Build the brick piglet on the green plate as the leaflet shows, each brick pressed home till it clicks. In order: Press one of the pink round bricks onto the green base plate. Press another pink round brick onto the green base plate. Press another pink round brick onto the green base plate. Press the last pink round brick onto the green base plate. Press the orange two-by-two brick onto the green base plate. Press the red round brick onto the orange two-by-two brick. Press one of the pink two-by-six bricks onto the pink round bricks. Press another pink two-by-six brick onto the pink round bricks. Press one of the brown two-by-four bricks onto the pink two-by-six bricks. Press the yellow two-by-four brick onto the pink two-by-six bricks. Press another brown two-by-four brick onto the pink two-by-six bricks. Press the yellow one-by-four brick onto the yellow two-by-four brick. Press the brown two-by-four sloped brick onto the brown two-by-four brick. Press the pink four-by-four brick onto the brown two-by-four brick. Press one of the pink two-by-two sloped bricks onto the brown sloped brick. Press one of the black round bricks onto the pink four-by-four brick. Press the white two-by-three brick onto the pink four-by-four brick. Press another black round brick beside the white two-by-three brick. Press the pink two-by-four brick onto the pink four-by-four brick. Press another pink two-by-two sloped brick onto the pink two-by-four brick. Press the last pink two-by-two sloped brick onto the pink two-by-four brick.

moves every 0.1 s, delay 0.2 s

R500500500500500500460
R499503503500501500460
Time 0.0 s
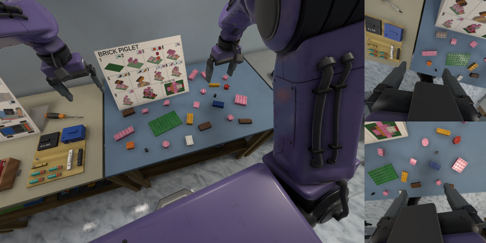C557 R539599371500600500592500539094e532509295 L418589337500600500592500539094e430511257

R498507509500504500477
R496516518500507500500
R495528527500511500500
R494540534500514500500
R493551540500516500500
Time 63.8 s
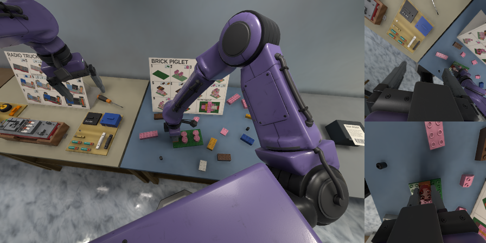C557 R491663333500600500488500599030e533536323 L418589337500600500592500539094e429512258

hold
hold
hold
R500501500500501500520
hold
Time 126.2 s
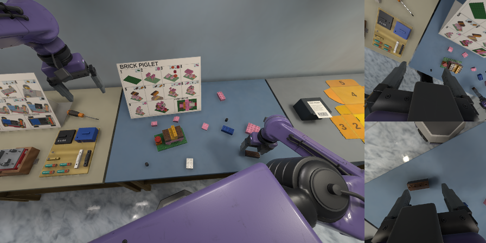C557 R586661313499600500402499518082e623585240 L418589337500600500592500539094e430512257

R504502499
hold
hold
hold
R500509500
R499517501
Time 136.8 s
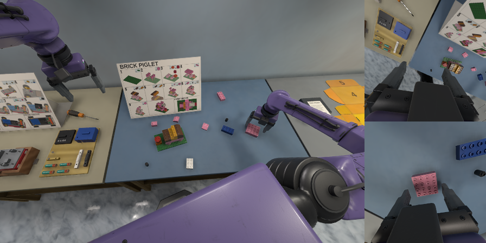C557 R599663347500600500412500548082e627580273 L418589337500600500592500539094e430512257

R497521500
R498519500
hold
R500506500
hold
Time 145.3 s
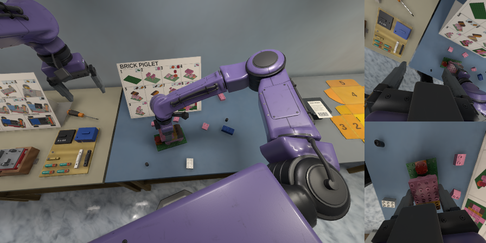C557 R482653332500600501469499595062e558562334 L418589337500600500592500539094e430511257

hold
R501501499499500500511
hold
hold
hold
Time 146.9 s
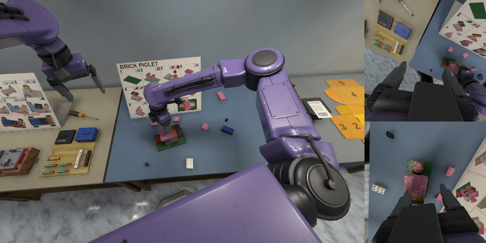C557 R475644340500600500430500571073e553563334 L418589337500600500592500539094e430511257

R475522528500451500500e474530497
R477536527501455501500e472536496
R480544523501461501500e474536494
R483545519501468501500e474534493
R488537514501476500500e481527492
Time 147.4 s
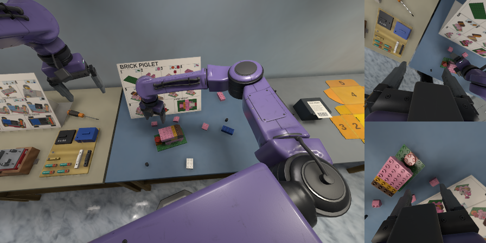C557 R465650350500600499401500516073e543575333 L418589337500600500592500539094e430512257

R492528509501483500500
R495517505
hold
R499504501
hold
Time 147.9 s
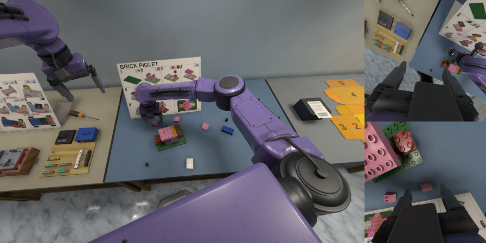C557 R461662355500600500401500488073e537582331 L418589337500600500592500539094e430512257

hold
hold
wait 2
R499509499500500500477
R498517499
R498521498
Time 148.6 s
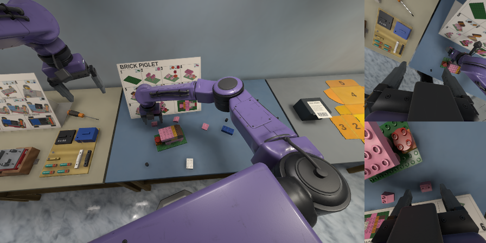C557 R461663355500600500401500488065e537582331 L418589337500600500592500539094e430512257

R498519499
hold
R500507500
hold
hold
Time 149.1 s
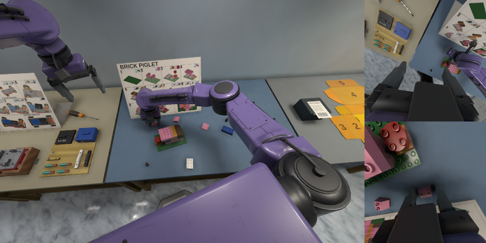C557 R461669355500600500401500488050e535585330 L418589337500600500592500539094e430512257

hold
R500500500500500500460
R500500500500500500460
R500500500500500500460
R500500500500500500490
R500498500500500500490
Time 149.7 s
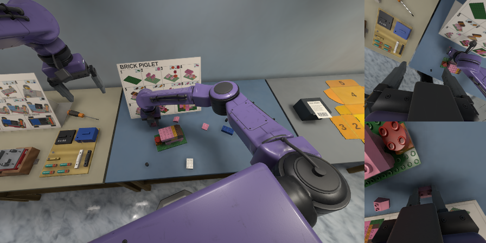C557 R461670355500600500401500488030e535585329 L418589337500600500592500539094e430512257

R500490500500500500490
R500479499
R501462499500501500500e509482507
R503448498500503500500e516474508
R509437495500510500500e521467510
R517434491499519500500e527461510
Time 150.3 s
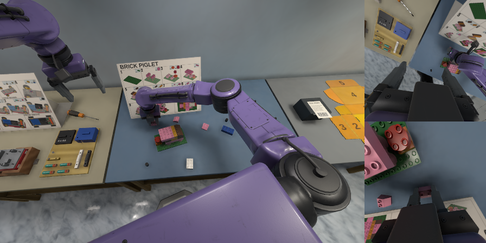C557 R461663355500600500401500488030e538581331 L418589337500600500592500539094e430512257

R526447485499530500500e534462508 Le500500500
R533464481499538500500e539466505
R538480478499544500500e539473503 Le500497501
R540491477499547499500e539478501
R541496477499548499500e539480499
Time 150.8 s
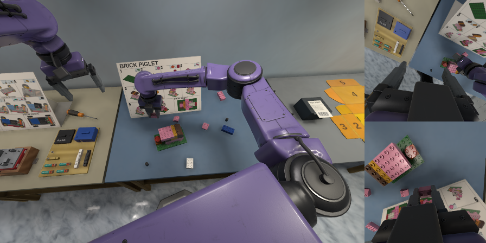C557 R468642351499600501402499518030e550567334 L418588337500600500592500539094e430512257

R541500477499548499500e536484498
R541502477499548500500
R540504477499548500500
R537507478499544500500
R532508481499538500500
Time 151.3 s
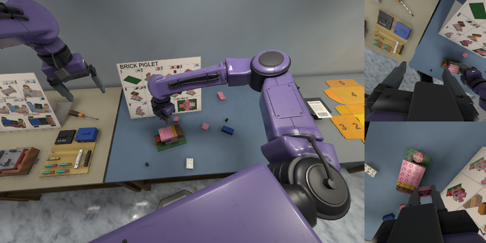C557 R483642343500600501430499571030e564561333 L418590337500600500592500539094e430512257

R524509486499528499500e518498496
R517509490499520499500
hold
R505504497500506500500
hold
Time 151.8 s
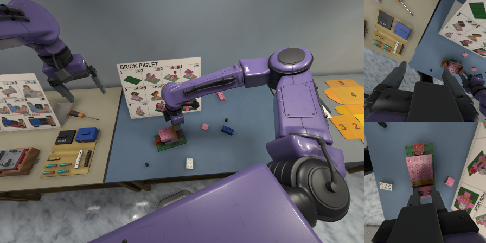C557 R493645337500600500465500594030e572559332 L418590337500600500592500539094e430512257

hold
R500500500
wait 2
R500503500
R500505499
R500507499
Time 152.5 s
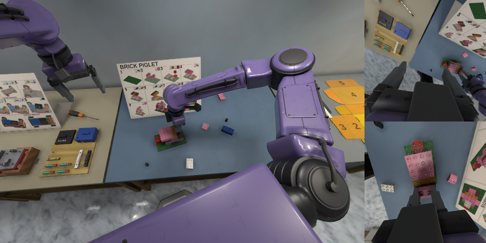C557 R494646336500600500469500595030e572560332 L418589337500600500592500539094e430512257

R500508499
R500510500
R500511500
R500511500
R501512500
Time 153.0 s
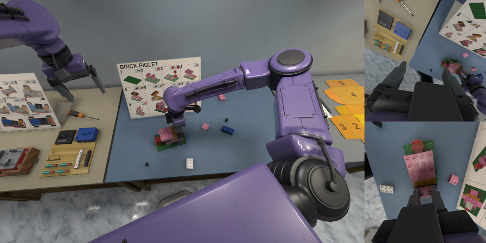C557 R494648336500600500469500595030e571561332 L418589337500600500592500539094e430512257

hold
R501509500
R501506500
R501502500
R501501500
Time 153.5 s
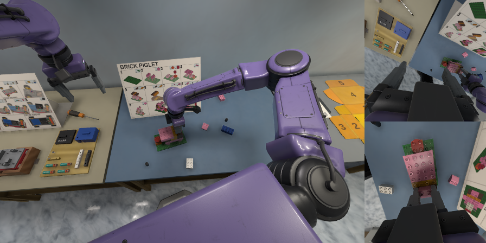C557 R494649337500600500469500595030e571561333 L418589337500600500592500539094e430512258

hold
hold
hold
R501501500500500500511
hold
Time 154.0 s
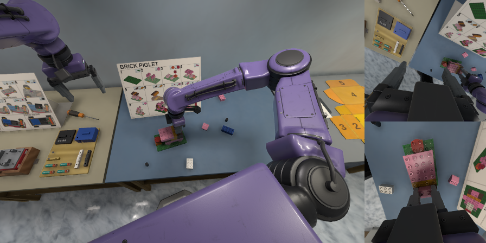C557 R494649336500600500469500595030e571561332 L418589337500600500592500539094e430512257

R500499500
R500490500
R503481501e508493497
R517473507e524490492
R535472513e540493486
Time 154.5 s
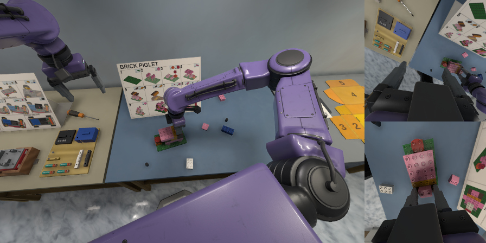C557 R495646336500600500469500595041e572560332 L418589337500600500592500539094e430511257

R557482521e555500479
R573496526e567508471
R583510530e567515466
R587520531e564520462
R587525532e557523460
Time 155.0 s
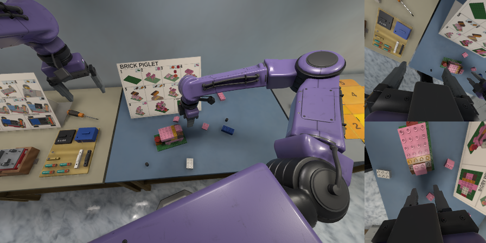C557 R514641344499600500469499595041e591560324 L418589337500600500592500539094e430511257

R587529531
R587533531
R585534530
R577535527
R565533523
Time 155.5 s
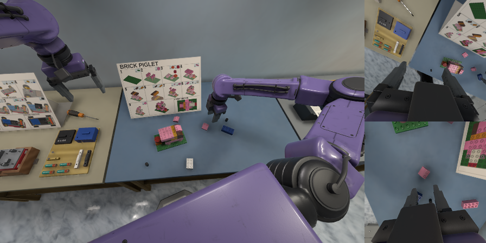C557 R545651356499600500469500595041e610567310 L418589337500600500592500539094e430512257

R548528517
R533522512
R519514506
hold
hold
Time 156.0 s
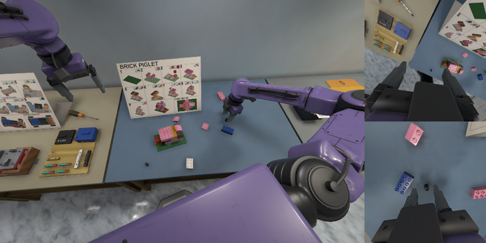C557 R564662362500600500469500595041e614570305 L418589337500600500592500539094e430511257

hold
hold
R499509501500500500493
R498518501
R498522501
R498519500
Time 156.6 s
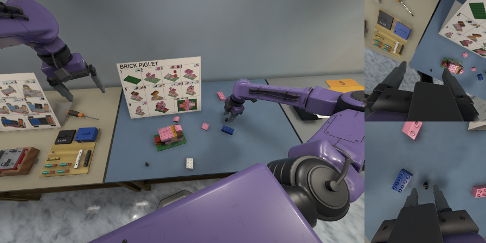C557 R565663363500600500469500595034e613570306 L418589337500600500592500539094e430512257

R499512500
hold
hold
hold
hold
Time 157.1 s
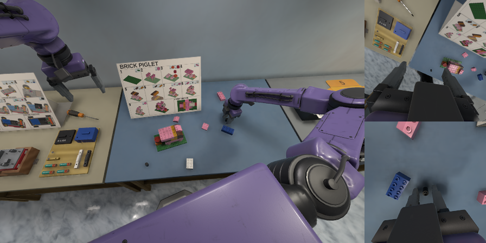C557 R564669363500600500469500595034e611571308 L418589337500600500592500539094e430511257

R499500500500500500466
hold
hold
hold
R500498500
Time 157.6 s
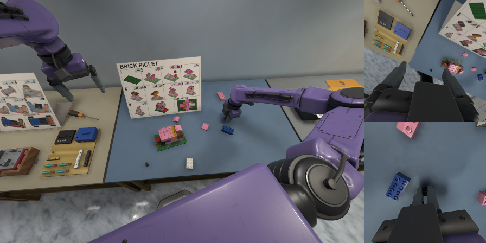C557 R564669363500600500469500595014e611571308 L418589337500600500592500539094e430511257

R500490500
R499480500
R490467497
R478458493
R458454488
R442455483e489491514
R429458479
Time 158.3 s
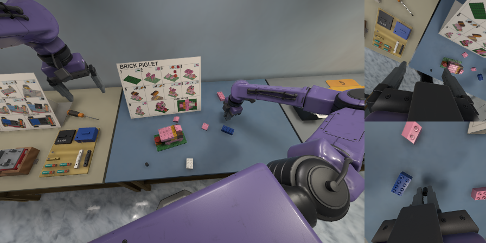C557 R561660362499600500469499595014e613569306 L418589337500600500592500539094e429512257

R422461477
R419464476
R418466475e455478537
R417468474e448477537
R416471474e441479536
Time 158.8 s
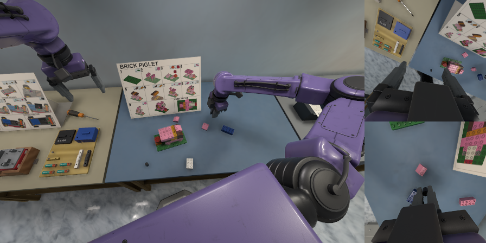C557 R534645354500600500469500595014e602563317 L418589337500600500592500539094e430511257

R414480473e434480534
R413489473e427485531
R412499473e421490527
R413504473e419495521
R420509475e424501515
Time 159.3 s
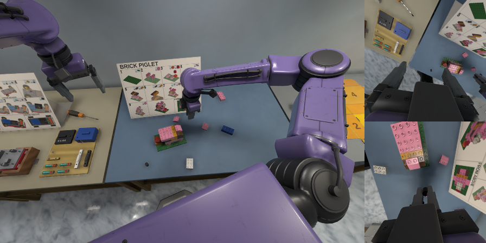C557 R503636345501600500469500595014e578556329 L418589337500600500592500539094e430512257

R431511479e433506509
R448513484
R464512490
R480509494
R490505498
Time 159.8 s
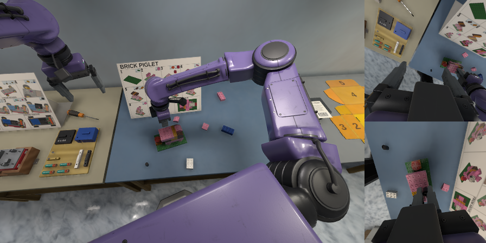C557 R477639336501600500469500595014e554557333 L418589337500600500592500539094e430512257

hold
hold
hold
R500507500
R500513500
R501517500
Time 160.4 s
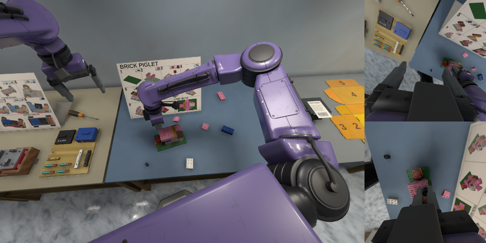C557 R473641335500600500469500595014e552557333 L418589337500600500592500539094e430512257

R500516500
R501513500
R500511500
R500511500
R500512500
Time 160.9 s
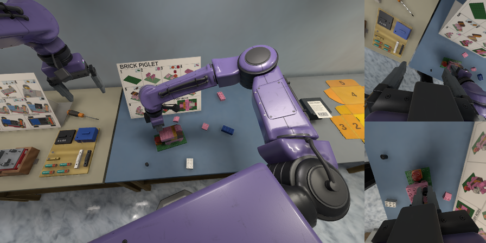C557 R473647335500600500469500595014e550560334 L418589337500600500592500539094e430511257

R500511500
R500510500e500509501
hold
hold
R501505500
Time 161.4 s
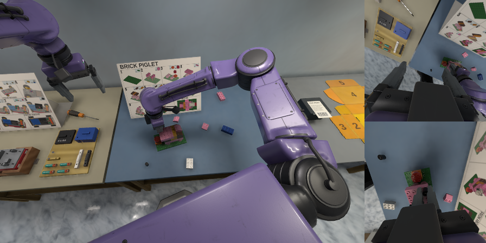C557 R472649336500600500469499595014e550562334 L418589337500600500592500539094e429512257

R501502500
R501501500
hold
hold
hold
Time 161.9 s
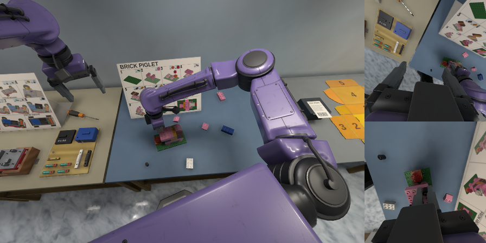C557 R473649336500600500469500595014e550562334 L418589337500600500592500539094e430512257

R500501500500500500540
R500501500500500499540
R500501500500500500540
hold
R500499499500500500500
hold
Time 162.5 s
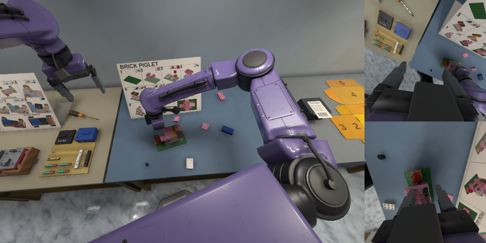C557 R473649335500600500469500595066e550562334 L418589337500600500592500539094e430512257

R500498500
R500491500
R502481498500501500500
R512473488500504500500
R525470476500507500500e527478497
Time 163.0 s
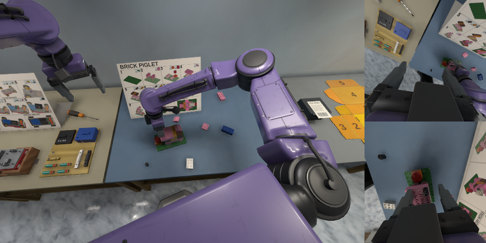C557 R473648335500600500469500595066e551560334 L418589337500600500592500539094e430512257

R541474460500511500500e540477495
R552483449500514500500
R558500443500516500500
R559517442499517500500e541495493
R556536444499516499500e532509497
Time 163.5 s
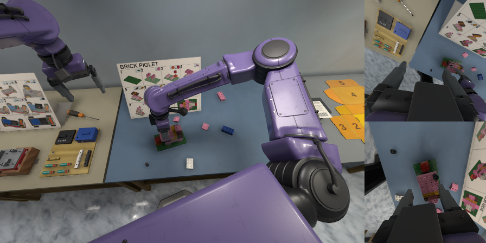C557 R484639324500600501479499598066e564552332 L418589337500600500592500539094e430512257

R551549448499515499500e524521501
R544553455499513499500
R536550463499510500500
R526540473499507500500
R518530482499505500500
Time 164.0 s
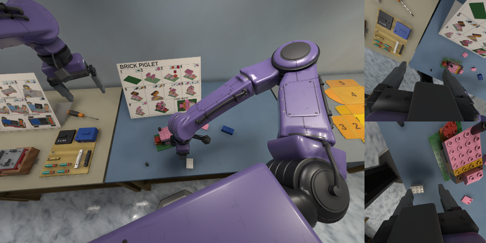C557 R504653305500600501499499600066e572558332 L418589337500600500592500539094e430512257

R510519490
hold
hold
hold
hold
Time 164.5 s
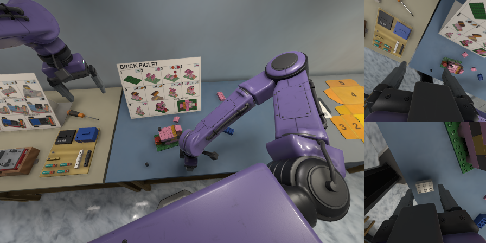C557 R510663300500600500505500600066e573563332 L418589337500600500592500539094e430512257

hold
R500509499
R499517499e495514502
R499521499
R499519500
hold
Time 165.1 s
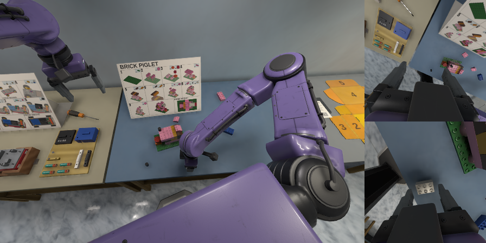C557 R510665299500600500505500600066e571565333 L418589337500600500592500539094e430512257

hold
hold
R500501500
hold
hold
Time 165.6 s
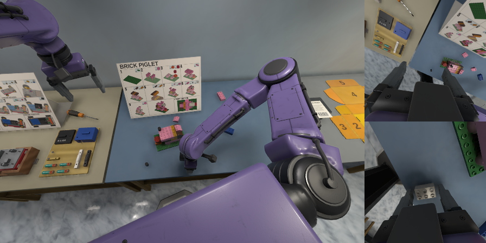C557 R509669299500600500505500600066e571567333 L418589337500600500592500539094e430511257

hold
R500500500501500500460
R500500500501500500460
R500500500500500500460
R500500500500500500490
R500498500500500500490
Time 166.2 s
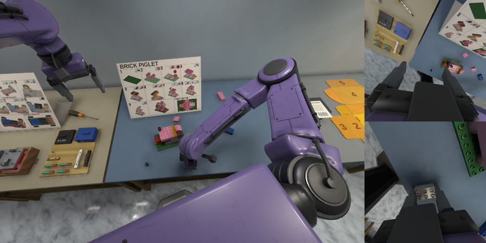C557 R509669299500600500505500600046e570567333 L418589337500600500592500539094e430511257

R500491500500500500490
R499481500
R496468503500503500500
R492456506500508500500e507473495
R484450514500516500500e506468495
R477448520500524500500e501467495
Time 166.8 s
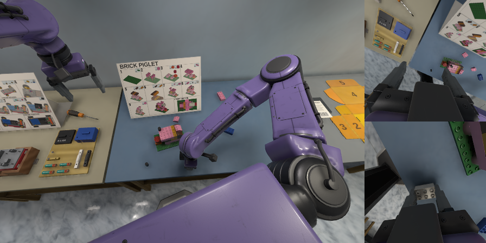C557 R509663300500600500506500600046e572562332 L418589337500600500592500539094e430511257

R471449525500530500500e493467495
R467451527500533500500e487467495
R465455528500534500500e484471496
R463461530500535500500
R462473531500537500500
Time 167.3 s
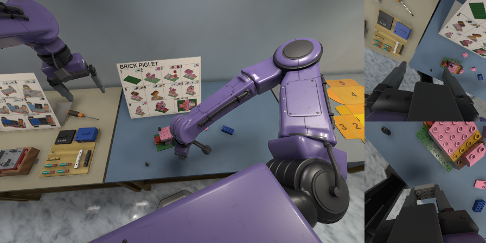C557 R500645308500600500537500593046e570550330 L418589337500600500592500539094e430512257

R461486533500539500500
R460496534500540501500e465494501
R460503534500540501500e465500502
R463507531500536501500e467504502
R469510526500531501500e469505501
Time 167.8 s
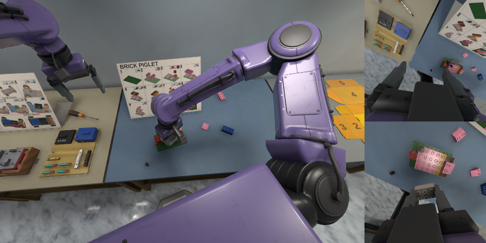C557 R486637320501600500577499564046e558544330 L418589337500600500592500539094e430512257

R477511520500524501500e476506501
R484511513500516500500e483506501
R491508508501509500500
R496505504
hold
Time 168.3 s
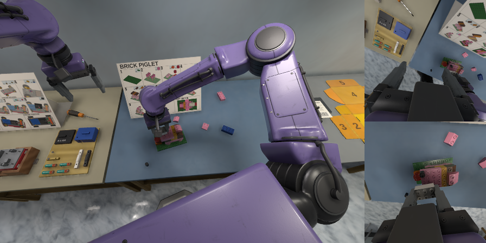C557 R475640328500600499594500533046e549546330 L418589337500600500592500539094e430511257

R500501500500501500500
hold
hold
R501506501
R501512502
R500516503
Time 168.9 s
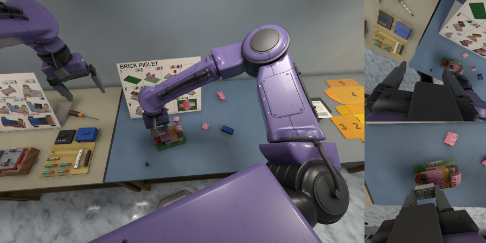C557 R475641329501600500595500531046e548547330 L418589337500600500592500539094e430511257

R500516503
R499513502500500501500
R499511502
R500512501
R500514500
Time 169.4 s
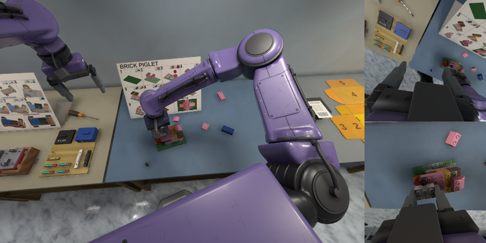C557 R475647330500600500595500531046e547549331 L418589337500600500592500539094e430511257

R500513500e498509502
R500514500e497509502
Re499509502
R501511500
R501506500
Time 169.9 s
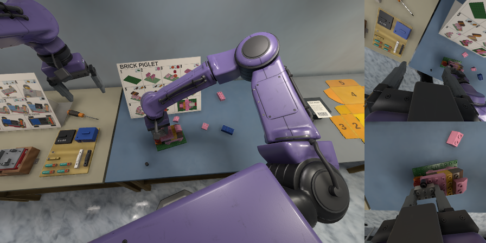C557 R474649331500600500595500531046e546551332 L418589337500600500592500539094e429512258

R501502500
R501501500
hold
hold
hold
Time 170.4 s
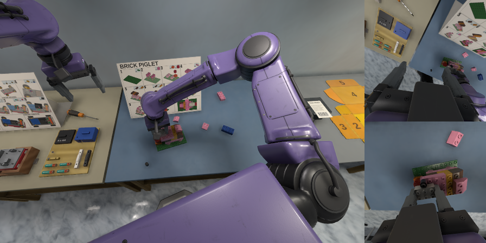C557 R475648330500600500595500531046e547550331 L418589337500600500592500539094e430511257

R500501500500500500511
hold
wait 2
R500498499
R500491499
R499482497
